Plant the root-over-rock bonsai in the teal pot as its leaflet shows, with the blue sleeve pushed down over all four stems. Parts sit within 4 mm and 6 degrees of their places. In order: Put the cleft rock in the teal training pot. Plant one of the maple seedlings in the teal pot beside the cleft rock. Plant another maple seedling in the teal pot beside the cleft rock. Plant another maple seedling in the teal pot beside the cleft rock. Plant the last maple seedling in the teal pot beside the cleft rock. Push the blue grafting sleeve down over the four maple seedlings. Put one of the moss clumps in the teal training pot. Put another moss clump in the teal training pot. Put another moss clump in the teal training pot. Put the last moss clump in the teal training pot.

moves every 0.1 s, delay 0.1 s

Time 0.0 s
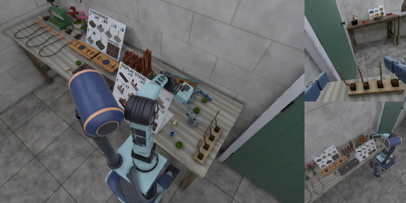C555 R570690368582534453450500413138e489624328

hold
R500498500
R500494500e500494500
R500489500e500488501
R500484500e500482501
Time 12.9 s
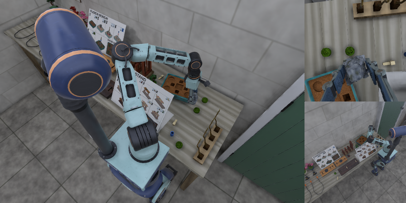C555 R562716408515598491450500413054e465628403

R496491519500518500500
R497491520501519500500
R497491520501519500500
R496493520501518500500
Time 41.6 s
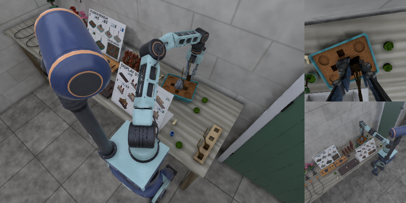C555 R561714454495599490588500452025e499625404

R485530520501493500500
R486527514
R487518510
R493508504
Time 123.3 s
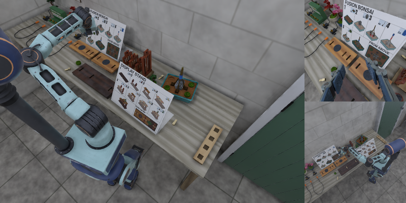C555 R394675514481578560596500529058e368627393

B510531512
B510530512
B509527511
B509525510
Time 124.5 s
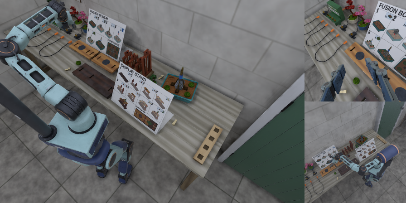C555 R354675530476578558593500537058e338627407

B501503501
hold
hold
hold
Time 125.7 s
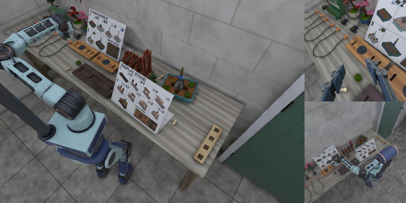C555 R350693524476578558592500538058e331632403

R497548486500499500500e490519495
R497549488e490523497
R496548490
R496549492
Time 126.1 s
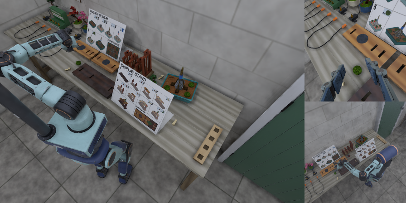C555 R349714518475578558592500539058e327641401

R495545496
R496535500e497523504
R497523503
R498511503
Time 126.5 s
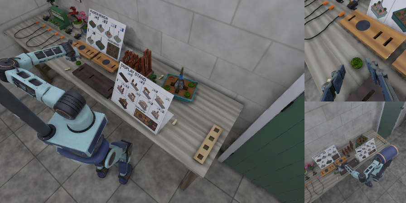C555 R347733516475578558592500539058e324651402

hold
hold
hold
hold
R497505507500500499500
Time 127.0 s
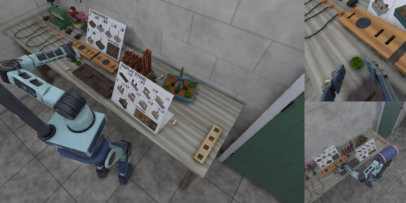C555 R347736517475578558592501539058e324653403

R494511514
R494518515
R495520512
R496519509
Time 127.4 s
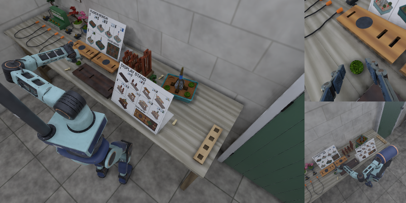C555 R345742523476578558592500539058e326657407

R497515506
R499509503
hold
hold
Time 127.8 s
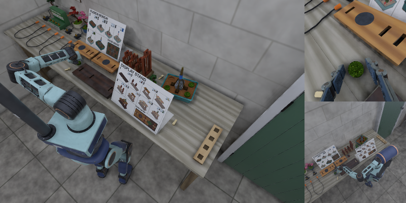C555 R344747525476578558592500539058e327661409

R499499500500500500460
R499500500500500500460
R500500500500500500460
R500500500500500500460
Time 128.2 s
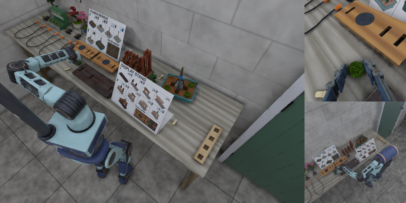C555 R343747525476578558592500539041e327661409

R500500500500500500490
R500500500500500500490
R500500500500500500490
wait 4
R501491499e498497496
R503480498e498490495
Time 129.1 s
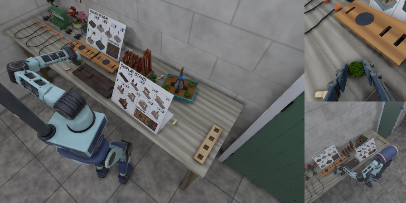C555 R344747525476578558592500539040e327661409

R512472493500501500500e498484494
R523469487500502500500
R533468481500504500500
R538471479500507500500
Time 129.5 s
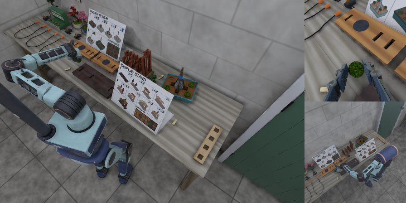C555 R349736522477578559593499537040e326655406

R541473478500510500500e499479489
R542474478499511500500e500481490
R543476479499512500500e501480491
R544477481499513499500e502481493
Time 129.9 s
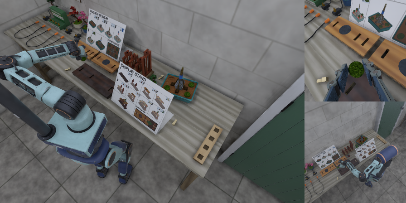C555 R366724512484577561597500525040e326645402

R544477481500512499500e503483495
R545477481500512500500e504483496
R546477481500513500500e506484498
R546478481499513500500e506485500
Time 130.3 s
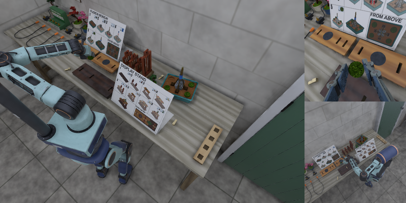C555 R385714503496577563600500507040e327637399

R546478482499513499500e507486502
R547478482500513499500e509487504
R547479482500513500500e509488506
R546480483500512500500e510488508
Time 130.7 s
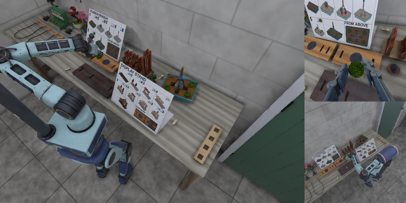C555 R405704495508578562599500488040e330631400

R548481483500512499500e512489510
R548482483500513500500e513491512
R548483483500513500500e514492514
R548484484500512499500e515492516
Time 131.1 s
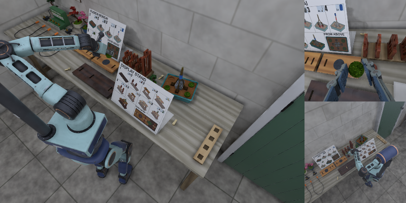C555 R426695487519578560595500470040e336625405

R548485484500512499500e517494518
R548487484500512500500e519494519
R549489484499513500500e522495521
R552490484500513500500e524496523
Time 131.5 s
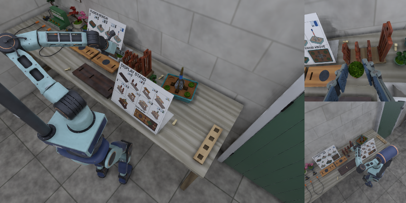C555 R447689479529578556588500453040e344622412

R551493485500512499500
R551496485500512499500
R550501485500513499500e529501524
R551505486500513499500e532506526
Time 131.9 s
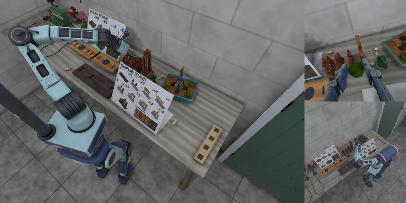C555 R469686472539578549578500437040e356619422

R551510487500512500500e534508526
R550515489500512500500e535510525
R547522491500512499500e533514524
R543528492500512499500e531520524
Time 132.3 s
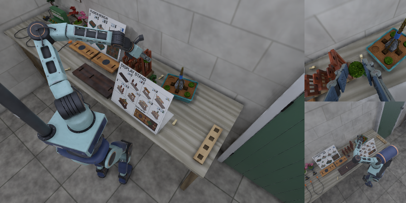C555 R492690467547578540565500424040e371622434

R540533495500513499500e529526523
R538537498501512499500e528528521
R534540501501511499500e527532519
R532542503500509500500
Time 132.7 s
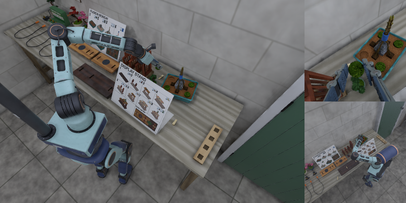C555 R510704464554578531550500413040e385632444

R530543506500507500500
R527540508500505499500
R521531508e519527508
R514521507
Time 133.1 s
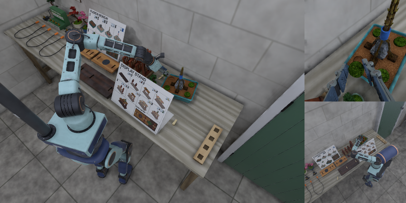C555 R524722466558578524539500408040e398645450

R507511504
R501503502
hold
hold
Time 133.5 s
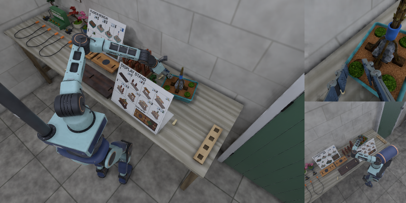C555 R528728468558578524539500408040e402650451

hold
R502501500
R505501500
R506502500
R505502501
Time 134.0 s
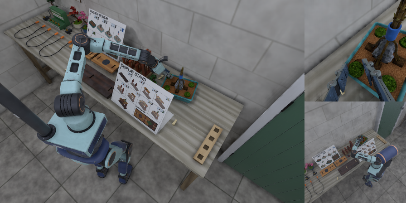C555 R529728468558578524539500408040e403650451

R505501501
R504502500
R504504500
R503505500
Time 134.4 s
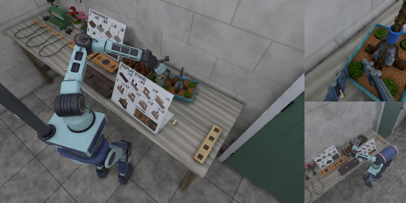C555 R531729468558578524539500408040e405651451

R502505500
R502505501
R503505501
R503505500
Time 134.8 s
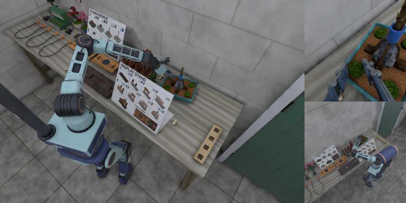C555 R532731468558578524539500408040e406653451

R502505500
R501505500
R500506500
R500506499
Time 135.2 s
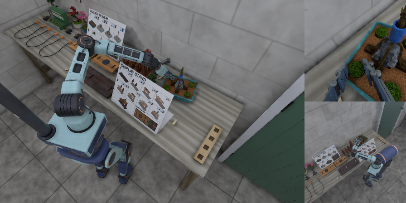C555 R533733468558578524539500408040e408654451

R500505500
R500505500
R500503500
hold
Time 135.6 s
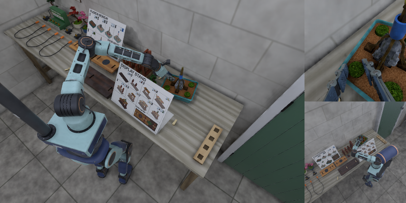C555 R533736468558578524539500408040e408655452

hold
R500500500500500500514
R500500500500500500507
hold
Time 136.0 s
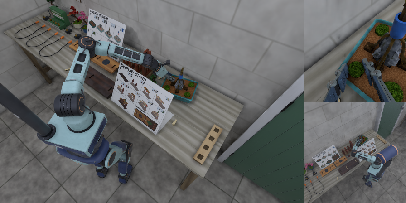C555 R533736468558578524539500408043e408655452

hold
hold
hold
R499491499
R497480499e494490499
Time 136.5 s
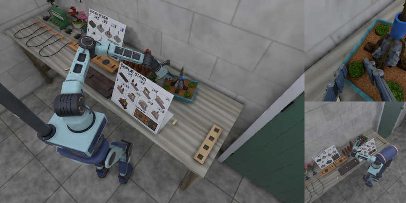C555 R533736468558578524539500408048e408655452

R492467497e489481497
R488459495500500501540e485474495
R483453493500500501540
R480452492500500500540
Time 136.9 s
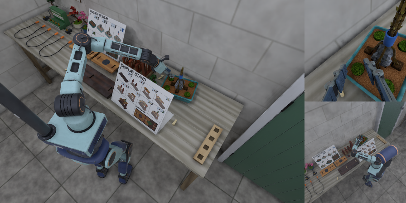C555 R530723467558578525539500408049e403648450

R477452491500500500540e473471489
R477456490500500500540e474476489
R482465492
R488476495
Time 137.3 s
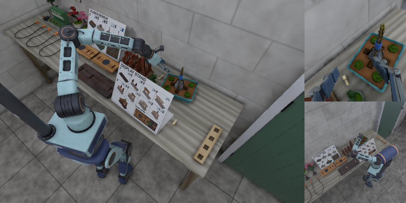C555 R520703463558577525539500408098e392635446

R495489498
hold
R500500500
R500500500
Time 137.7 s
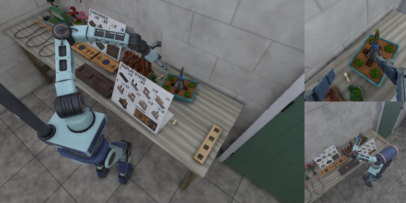C555 R517696461558577525539500408110e389631444

hold
hold
hold
hold
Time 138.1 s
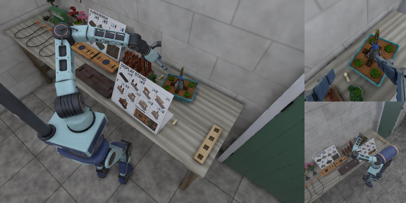C555 R517696461558578525539500408110e389631444

hold
hold
hold
hold
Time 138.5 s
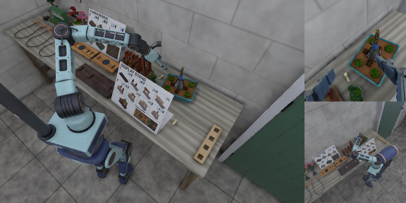C555 R517696461558578525539500408110e389631444

done
